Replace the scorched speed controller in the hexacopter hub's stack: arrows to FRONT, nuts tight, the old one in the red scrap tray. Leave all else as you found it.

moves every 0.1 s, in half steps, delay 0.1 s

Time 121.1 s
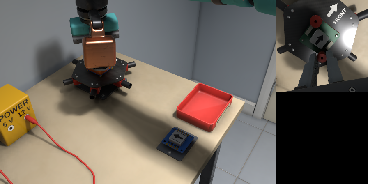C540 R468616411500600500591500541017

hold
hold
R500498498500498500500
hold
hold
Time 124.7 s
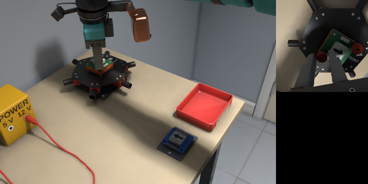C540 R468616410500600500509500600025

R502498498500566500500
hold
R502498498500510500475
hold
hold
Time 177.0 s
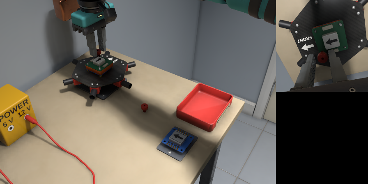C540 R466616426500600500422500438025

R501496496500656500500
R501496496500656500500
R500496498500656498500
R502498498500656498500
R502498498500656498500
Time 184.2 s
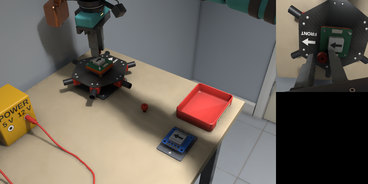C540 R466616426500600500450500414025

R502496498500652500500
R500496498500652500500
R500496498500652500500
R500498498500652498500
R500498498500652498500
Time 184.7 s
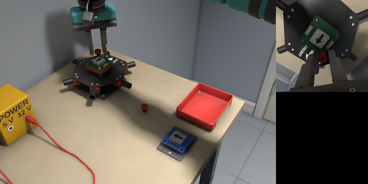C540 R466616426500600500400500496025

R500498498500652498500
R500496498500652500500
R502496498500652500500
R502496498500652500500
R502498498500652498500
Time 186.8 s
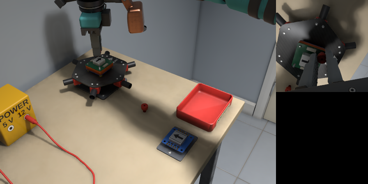C540 R466616426500600500485500599016

R502498498500348500500
R502498500500346500500
R502498500500346500500
R502498500500346500500
R502498500500346500500
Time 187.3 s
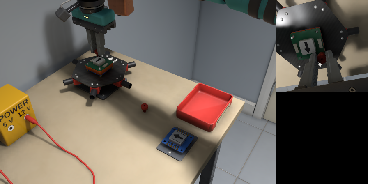C540 R466616426500600500408500540016

R502498500500346500500
R502498500500346500500
R502498500500346500500
R502498500500346500500
R502498500500346500500
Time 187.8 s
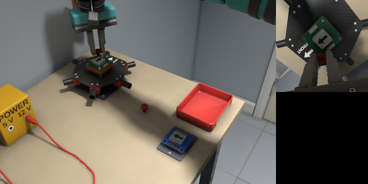C540 R466616426500600500418500443016

R500498500500346500500
R500498500500346500500
R500498500500346500500
R500498500500346502500
R500498500500346502500
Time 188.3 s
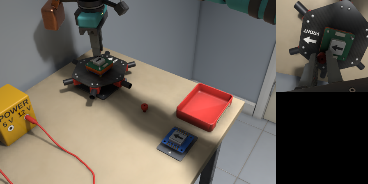C540 R466616426500600500504500400016

R500498500500346502500
R500498500500346500500
R500498498500346500500
R500498498500346500500
R500498498500346500500
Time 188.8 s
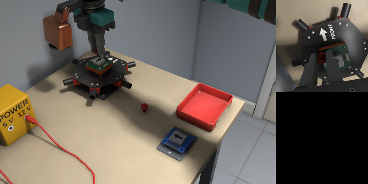C540 R466616426500600500587500451016

R500498498500346500500
R502498498500346500500
R502498498500354500500
R502498498500392500500
R500498498500436500500
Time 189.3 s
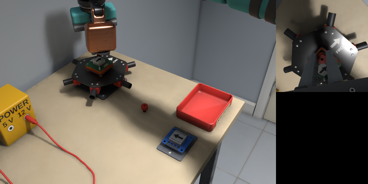C540 R466616426499600500590501544016

hold
hold
hold
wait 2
R502494498
R502488498
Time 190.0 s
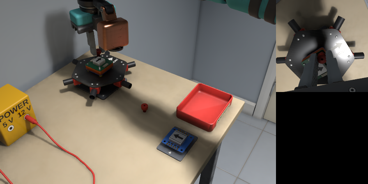C540 R466616426500600500584500554016

R502484498
R502484498
hold
hold
hold
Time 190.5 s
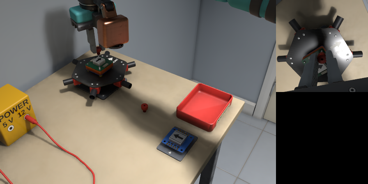C540 R466614426500600500584500554016

R501476494500502500500
R504458484500508500500
R514444453500524500500
R525444416500542500500
R535460382500560500500
R540476360500572500500
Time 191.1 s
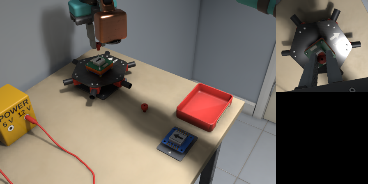C540 R468607419500600500590500543016

R543490350500578500500
R544494346500580500500
R546496347498580500500
R546498345498582500500
R548504347498582500500
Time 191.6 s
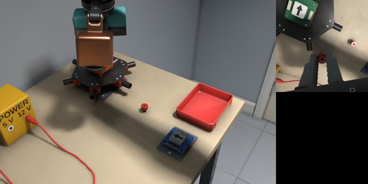C540 R476605391500600501600500493016

R546514349500580500500
R544538359500574500500
R541566372498566500500
R531598403498552502500
R521620432498536502500
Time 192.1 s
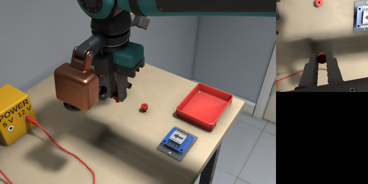C540 R484611364500600501584500446016

R513620461
R507606481500510500500
R505578493
R502552498
R502528500
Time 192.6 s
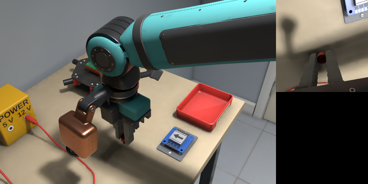C540 R486632357500600500577500436016

hold
hold
hold
R502498498500500500513
hold
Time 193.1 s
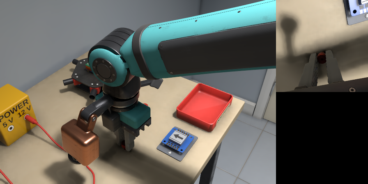C540 R486635357500600500577500436016

hold
hold
R502494500
R502478500
R500454500
R499422504500504502500
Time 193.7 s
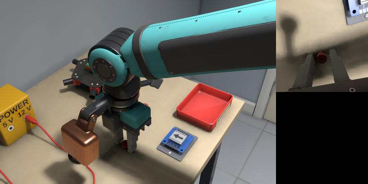C540 R486633357500600500577500436029

R496398512502508502500
R492380533503524506500
R483376556507540511500
R472390589508562517500
R465414614509580523540
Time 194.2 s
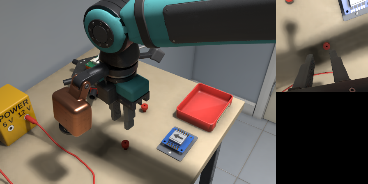C540 R485614363497600502568504426029

R458444636508594529540
R455468647508602535540
R454484653505606539520
R454490655501608542500
R452494655496606546500
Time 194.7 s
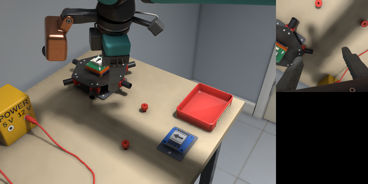C540 R476605388482597513510515402072

R454500653494604548500
R458520640492592545500
R465544616493578539500
R478566580494552528500
R486578543
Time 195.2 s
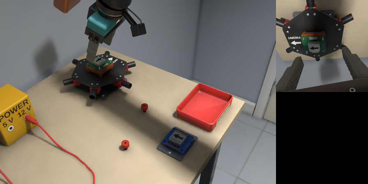C540 R467608415466591524448503415072

R496574518
R499564504
R500544500
hold
hold
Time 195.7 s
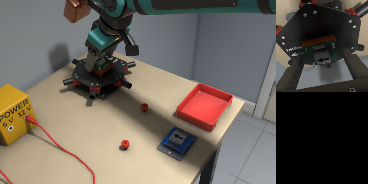C540 R466620419464590526441500420072

hold
hold
R502496498500500500478
hold
hold
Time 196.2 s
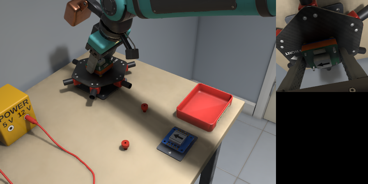C540 R466621419464590526441500420055

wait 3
R502478498
R502456498
R500432498
R501418490
R503418462
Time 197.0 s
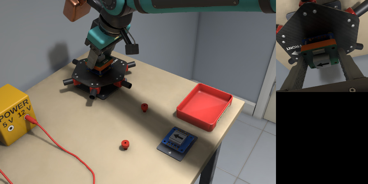C540 R466615419464590526441500420055

R506426424
R509448386
R512470362
R513498350
R513520348
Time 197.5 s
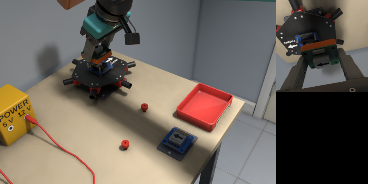C540 R468604402464589527440500420055

R512552360
R512580378
R508610408
R506626438
R504620466
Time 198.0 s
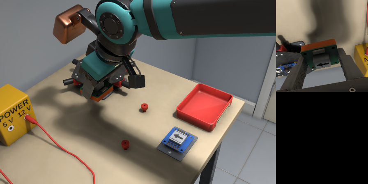C540 R469617379464589527440500420055

R504604482
R503576492
R502550496
R502526500
hold
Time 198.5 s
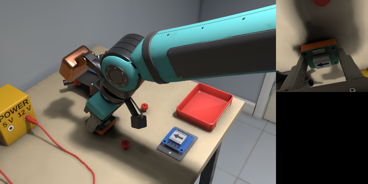C540 R470635376464590526441500420055

R502502500
hold
hold
hold
R502498498500500500516
hold
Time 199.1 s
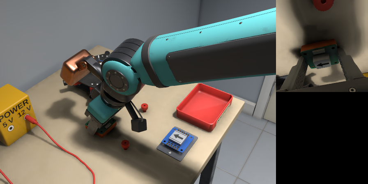C540 R470636376464590526441500420063

hold
hold
R502486500
R500468500
R500444500
R502420502
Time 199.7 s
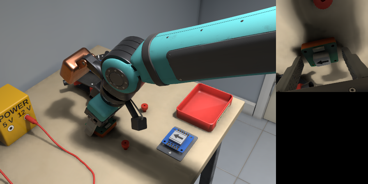C540 R470633376464590526441500420071

R501398510
R501380526
R497376552
R495386582
R492410608498500498471
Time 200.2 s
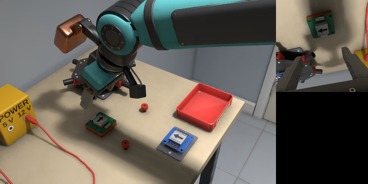C540 R469612382464590526441500420071

R491440630
R490466642
R489482648500500498500
R490504640500500498500
R493534618
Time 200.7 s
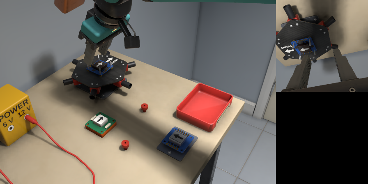C540 R467604408466591525441500419042

R495560586
R498574550
R501574522
R501566506
R502548498
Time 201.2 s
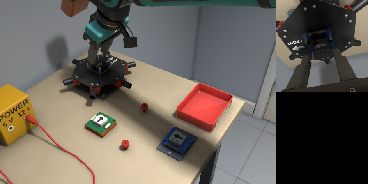C540 R466617419466591525441500419042

R501530496
hold
R500502498
hold
hold
R502498498500500500482
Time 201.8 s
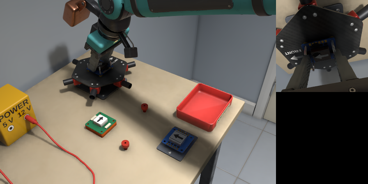C540 R466621419466591525441500420042

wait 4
R500498498500500500494
hold
hold
R500478500
R502458500
R502434498
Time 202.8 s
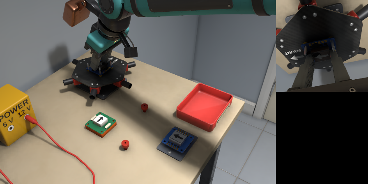C540 R466620419466591525441500420030

R509418495
R532416484
R560424469
R595446454
R618468443
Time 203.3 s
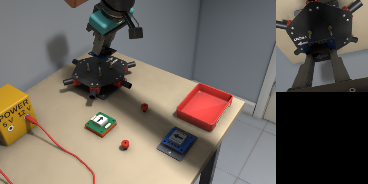C540 R473606416466591525441500420030

R631486436
R637494435
R638498433
R638498433
R638498433
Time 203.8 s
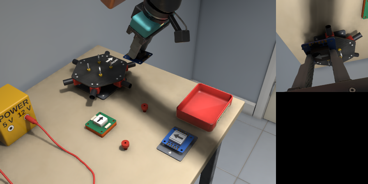C540 R498604404466590525441500419030

R638498431
R640498431
R638500431
R635512435
R629530438
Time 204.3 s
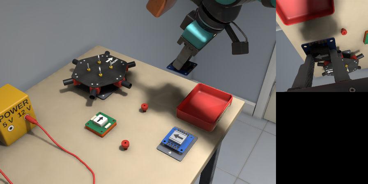C540 R525605392466590525441500419030

R608560447
R582582460
R550586474
R526572487
R513546494
